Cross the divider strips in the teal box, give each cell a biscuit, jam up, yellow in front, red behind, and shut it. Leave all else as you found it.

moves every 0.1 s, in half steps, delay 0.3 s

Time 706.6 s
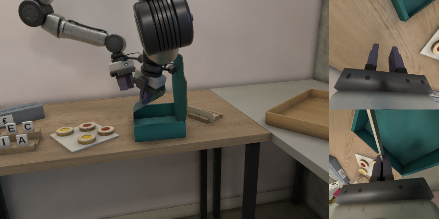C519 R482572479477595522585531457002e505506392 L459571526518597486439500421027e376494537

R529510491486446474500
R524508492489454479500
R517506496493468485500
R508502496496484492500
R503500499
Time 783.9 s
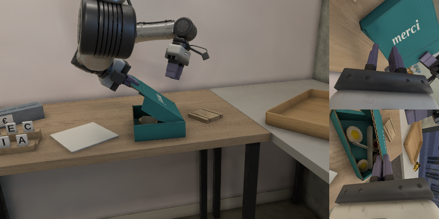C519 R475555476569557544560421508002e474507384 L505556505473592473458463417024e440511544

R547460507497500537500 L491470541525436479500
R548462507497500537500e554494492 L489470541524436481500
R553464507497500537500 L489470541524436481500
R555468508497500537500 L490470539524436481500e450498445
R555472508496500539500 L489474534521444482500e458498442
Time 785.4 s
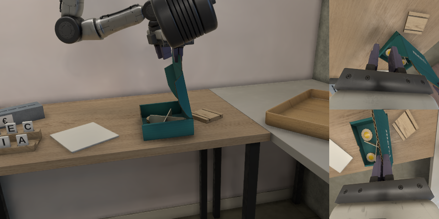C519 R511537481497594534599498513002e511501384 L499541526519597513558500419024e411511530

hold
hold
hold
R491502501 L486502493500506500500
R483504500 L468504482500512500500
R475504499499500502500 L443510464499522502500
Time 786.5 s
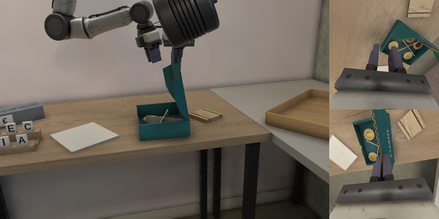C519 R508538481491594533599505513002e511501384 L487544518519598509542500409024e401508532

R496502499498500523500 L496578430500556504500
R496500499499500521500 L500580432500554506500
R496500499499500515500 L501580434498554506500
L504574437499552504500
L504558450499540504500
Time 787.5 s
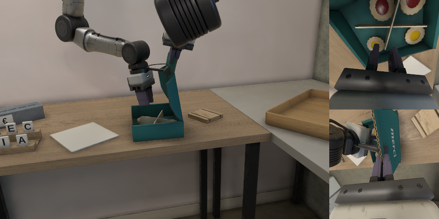C519 R505538480473591531596524513002e512501385 L481577487513599494461500408024e410510535

L500502500500500500492
L499512497
L498526493500502500500
L499536491
L498540493500502500500
L500538496
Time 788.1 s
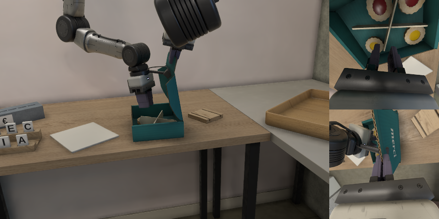C519 R505538480473591531596524513002e512501385 L481579487513599494460500408017e410510535

L501532498
L500528500
L499524502
L498516499
hold
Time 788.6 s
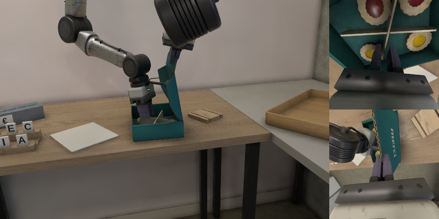C519 R505538480473591531596524513002e512501385 L481588485513599494459500409016e413511532

L500500500
L499498502500500500484
hold
hold
hold
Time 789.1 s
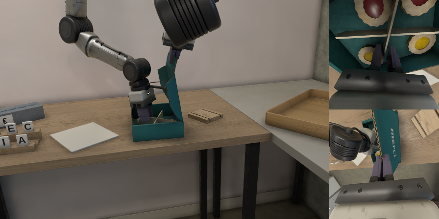C519 R505538480473591531596524513002e512501385 L481590485513599494459500409016e414511531

hold
hold
hold
hold
hold
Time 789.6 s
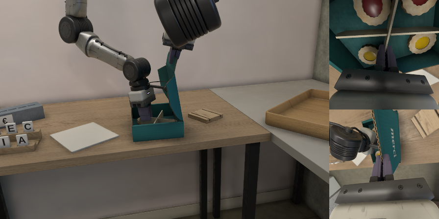C519 R505538480473591531596524513002e512501385 L481590485513599494459500409002e414511532

hold
L501500498500496500500
L499500497500492500500
L497500497500486500500e496498494
L494500498500480500500
L497500497500478500500
L497500497500478500500
L497500497500478500500
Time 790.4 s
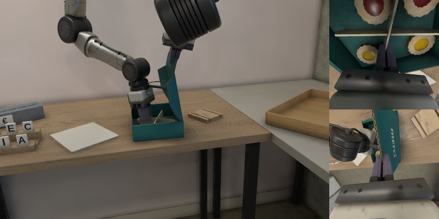C519 R505538480473591531596524513002e512501385 L480590485513599495466500406002e413511531

L495500496500476500500
L497500497500476500500
L498500495500478500500
L500500496500478500500
L500500496500478500500
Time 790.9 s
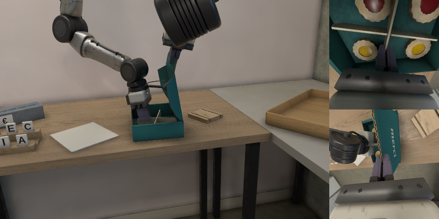C519 R505538480473591531596524513002e512501385 L479590484514599498486500401002e410511526

L500500494500478500500
L498500493500478500500
L500500494500482500500
L500500496500488500500
L501498498500494500500
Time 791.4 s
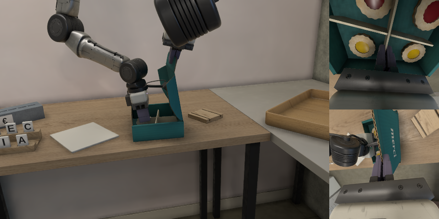C519 R505538480473591531596524513002e512501385 L479590483514599500507499400002e408510518

L500496500
hold
L500498500
hold
hold
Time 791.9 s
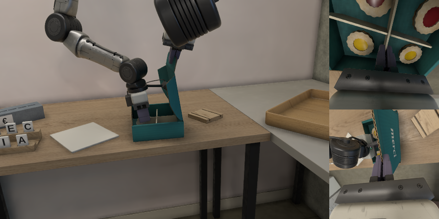C519 R505538480473591531596524513002e512501385 L479590482514599501513499401002e407509517

L500502500
L501504498500498500500
L501504496500494500500
L500502494500488500500
L500500494500484500500
L500500494500484500500
L501500496502488501500
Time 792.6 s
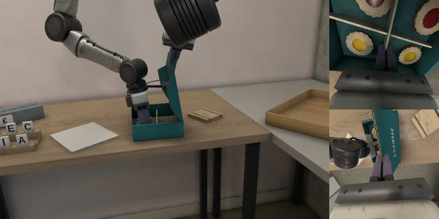C519 R505538480473591531596524513002e512501385 L479590481514599502517499401002e408509515

L501500498500490500500
L501500498
L500500500500500500500
L499500502500506500500
L499500504500512500500
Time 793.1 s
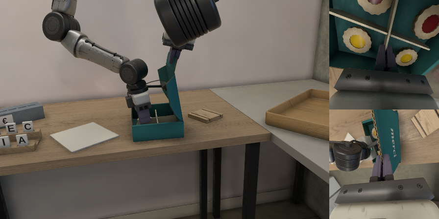C519 R505538480473591531596524513002e512501385 L480590480514599503527499404002e407509512

L498500506500516500500
L498500506500516500500
L500500506500514500500
L500502504500510500500
hold
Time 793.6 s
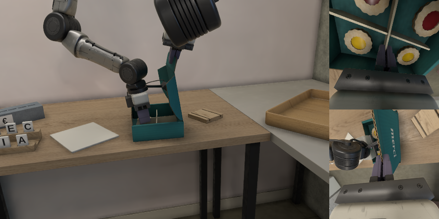C519 R505538480473591531596524513002e512501385 L479590481514599502517500402002e407509515

L500502500500502500511
hold
hold
hold
L500500500
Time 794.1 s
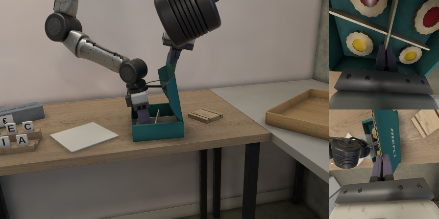C519 R505538480473591531596524513002e512501385 L479590482514599501513499401002e408509516

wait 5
L502498501500500500527
L504498500
L506498500500498500500
hold
L508500501
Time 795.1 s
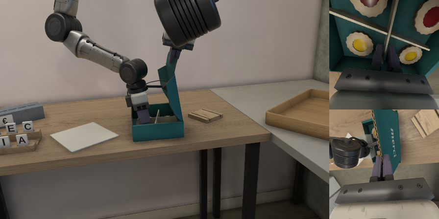C519 R505538480473591531596524513002e512501385 L479590482514599501513500401013e408509516

L514500503
L518500503
L516500502
L515500501
L512500502
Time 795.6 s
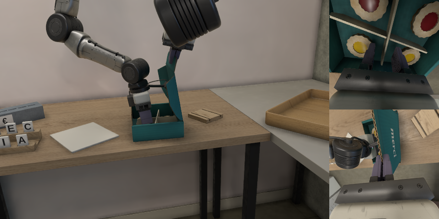C519 R505538480473591531596524513002e512501385 L482590482514599501513500401040e410510516

L509500503
L507500503
hold
L501500498
L492502499
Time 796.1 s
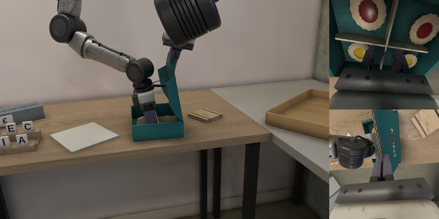C519 R505538480473591531596524513002e512501385 L485590483514599501513500401040e412510516

L484502498500500500460
L484502498
hold
hold
hold
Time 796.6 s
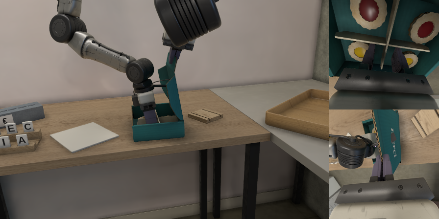C519 R505538480473591531596524513002e512501385 L484590483514599501513500401038e411510515

hold
hold
hold
hold
hold
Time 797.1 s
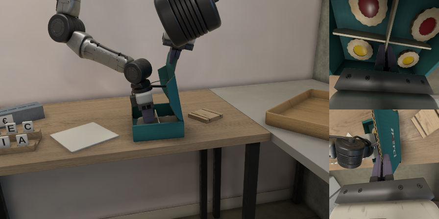C519 R505538480473591531596524513002e512501385 L483590482514599501513500401002e411510515

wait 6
L502496501
L502492501
L500490500e499502508
L498490499
hold
hold
hold
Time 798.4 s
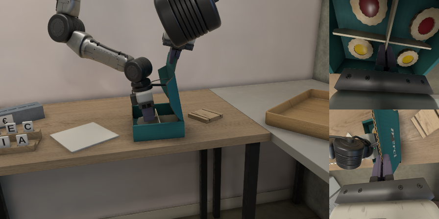C519 R505538480473591531596524513002e512501385 L483589482514599502514500401002e410510517

hold
L502504501
L502508501
L501510503
L499508502500502500511
L499506502
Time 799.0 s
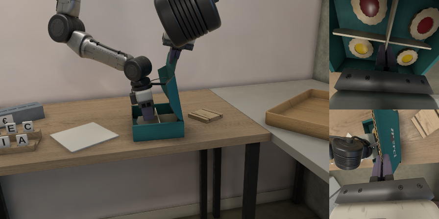C519 R505538480473591531596524513002e512501385 L483589482514599502513500401002e410510517

L500502500500500500500
hold
hold
hold
hold
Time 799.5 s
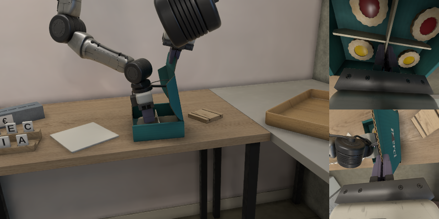C519 R505538480473591531596524513002e512501385 L483590483514599501513500401013e411510517

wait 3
L500482500
L504464500
L523466496500500504500
L543482493499500508500
L548498490499500508500
L532512495
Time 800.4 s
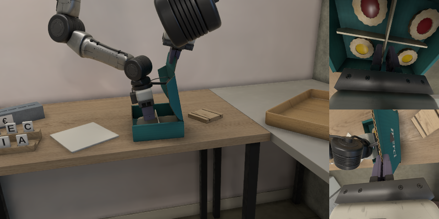C519 R505538480473591531596524513002e512501385 L484587483514599501513499401013e410510517

L511520498
L504520501
L500514500
L499514502500500500500
hold
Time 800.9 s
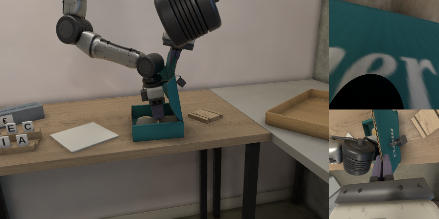C519 R505538480473591531596524513002e512501385 L492587481509600501513500401013e419512514

hold
L497500501
L492488499
L470478493500502494500
L451474488502508490539
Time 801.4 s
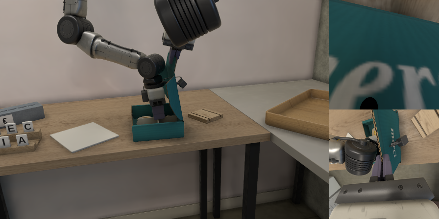C519 R505538480473591531596524513002e512501385 L492587481509600501513500401013e419512514

L453482489502534494500
L474490490503560499500
L491496495503576503500
L492498493504578506500
L492498493506578507500e543508552
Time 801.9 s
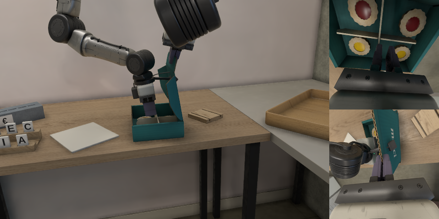C519 R505538480473591531596524513002e512501385 L483582479513599500498501400013e411511519

L492498493504578506500
L493498495504578508500
L491498495504578508500
L494498493506578507500
L493500495504576506500
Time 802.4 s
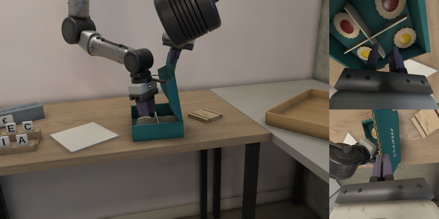C519 R505538480473591531596524513002e512501385 L482582477508600498440503420032e419512529

L495500496504566506500
L494500498502550505500
L497498497501528503500
hold
hold
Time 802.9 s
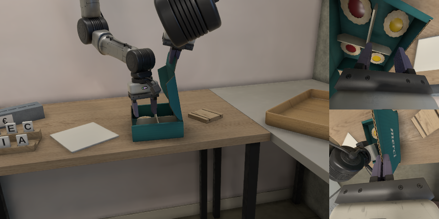C519 R505538480473591531596524513002e512501385 L480581476501600499402500479052e431513538

L502500501500500500500
hold
L500502500
L498508499
L499518497
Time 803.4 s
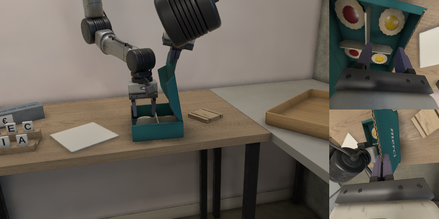C519 R505538480473591531596524513002e512501385 L480581476500600499401500487052e432512538

L501526498
L500530500
L500534500
L500536500
L500534500
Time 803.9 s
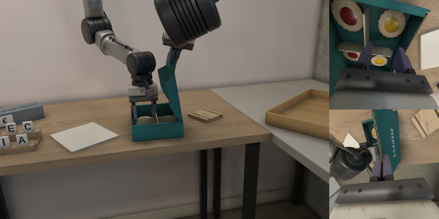C519 R505538480473591531596524513002e512501385 L480584475500600499401500487052e433513537

L500528500
L500524500
L500518500500500500507
L500510500
hold
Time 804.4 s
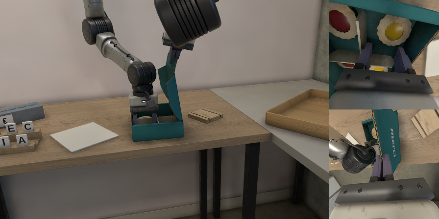C519 R505538480473591531596524513002e512501385 L480594476500600499401500487052e434513534

hold
hold
hold
hold
hold
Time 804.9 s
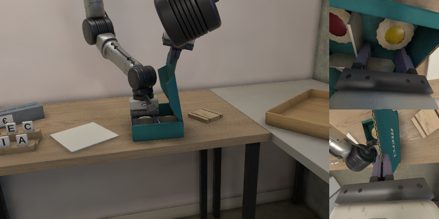C519 R505538480473591531596524513002e512501385 L480595475500600499401500487058e435513534

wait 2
L500500496
L499500491
L500500487
L500500487
L502500488
L502500488
hold
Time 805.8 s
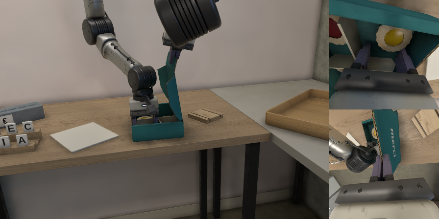C519 R505538480473591531596524513002e512501385 L480595474500600499401500487059e435513532

hold
hold
hold
hold
L500500494
L500500489
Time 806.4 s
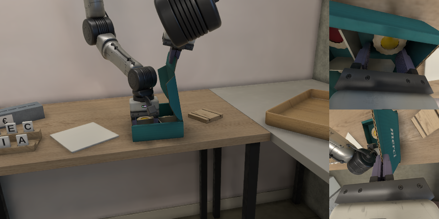C519 R505538480473591531596524513002e512501385 L480595472500600499401500487059e436513531

L501500485
L501500485
L502500484
L502500484
L501500485
L502500488
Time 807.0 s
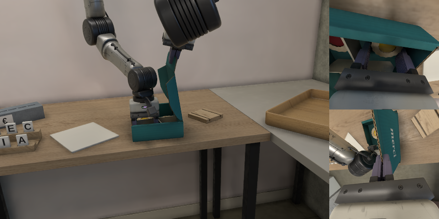C519 R505538480473591531596524513002e512501385 L481596469500600499401500487059e437513528

L501500492
hold
hold
L500500500500500500497
L500500500500500500496
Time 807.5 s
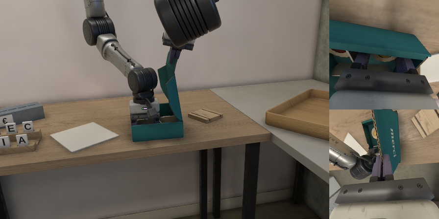C519 R505538480473591531596524513002e512501385 L481596466500600499401500487059e437513525

hold
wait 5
L500498506
L500498513
L500498517
L498500516
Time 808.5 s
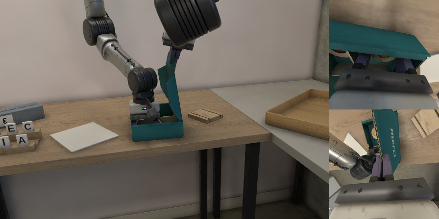C519 R505538480473591531596524513002e512501385 L481596466500600499401500487055e437513525

L498502516
L499502515500500500505
hold
hold
hold
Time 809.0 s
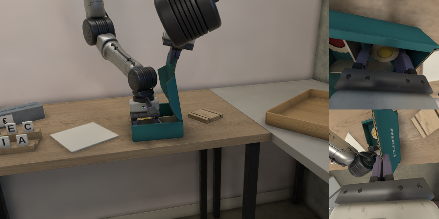C519 R505538480473591531596524513002e512501385 L481596470500600499401500487055e436513529

hold
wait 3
L500488500
L499476502
L499468502
L499464502500500500497
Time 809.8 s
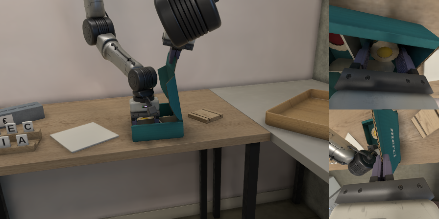C519 R505538480473591531596524513002e512501385 L481595471500600499401500487060e436513530

L500452500500496500500
L500446500500488500500
L500460506499462497500
L500484511496436494497
L499498515496422494500
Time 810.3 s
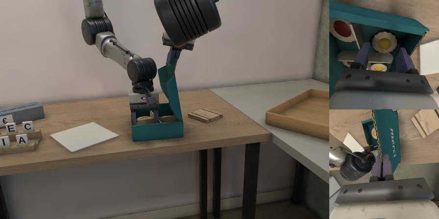C519 R505538480473591531596524513002e512501385 L481585471500600499401500485058e433513533

L501500513496418494497e450498479
L503500514496418494500
L503500514496418492497
L503500516496418492500
L501500515496418494497
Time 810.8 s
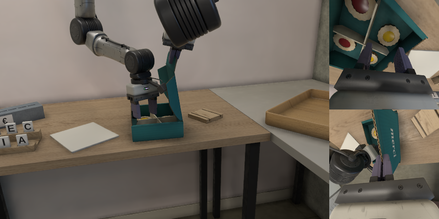C519 R505538480473591531596524513002e512501385 L481582474505600497426502432051e421513529

L503500516496418494500
L501498513496420494497
L501500513498430495500
L500500511498446495497
L500500506500468496500
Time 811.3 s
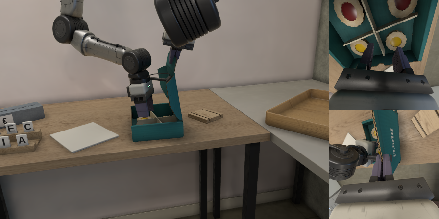C519 R505538480473591531596524513002e512501385 L481582478511599500483501401045e411511520

L499500502501488498497
hold
L502500501500502500497
hold
L500500500500500500497
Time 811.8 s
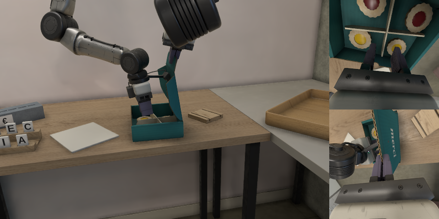C519 R505538480473591531596524513002e512501385 L481582480514599503523500403036e406508512

hold
L500500500500500500497
hold
L500502500500500500489
L500512500
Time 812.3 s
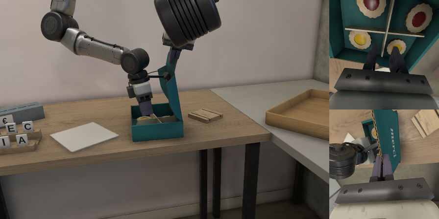C519 R505538480473591531596524513002e512501385 L482582480514599503523500403027e406509512

L500524500
L500530500
L498530499e515504506
L498528499
L500524500
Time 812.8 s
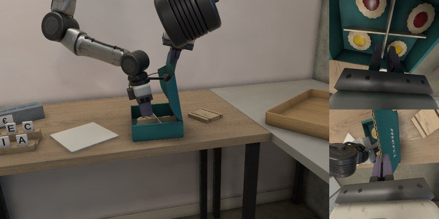C519 R505538480473591531596524513002e512501385 L482584480514599503523500403016e407509512

L500514500
L500504500
hold
L500500500500500500484
hold
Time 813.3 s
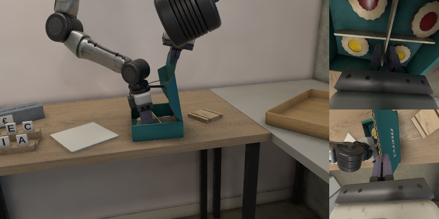C519 R505538480473591531596524513002e512501385 L482590480514599503523500403016e410510513

hold
hold
hold
hold
hold
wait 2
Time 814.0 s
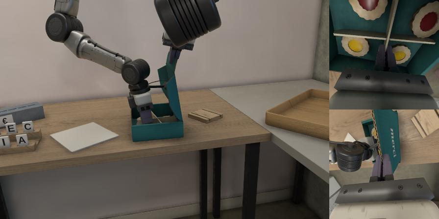C519 R505538480473591531596524513002e512501385 L482590480514599503523500403002e410510513

hold
L499500502500502500500
L499500502500504500500
L498500506500506500500
L497500507500508500500
L497500509500510500500
L497500507500510500500
L498500506500508500500
L499500504500506500532
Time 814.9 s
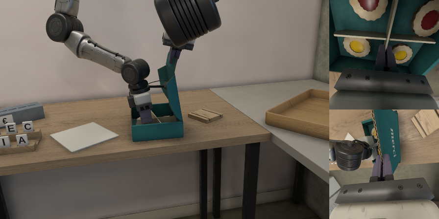C519 R505538480473591531596524513002e512501385 L481590481514599502518500402002e409510515

hold
hold
hold
hold
hold
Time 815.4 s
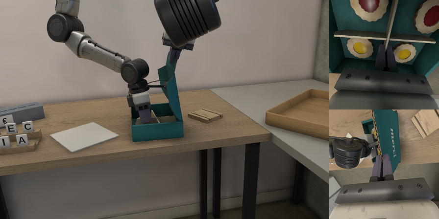C519 R505538480473591531596524513002e512501385 L481590482515599502513500401002e409510517

hold
hold
hold
hold
hold
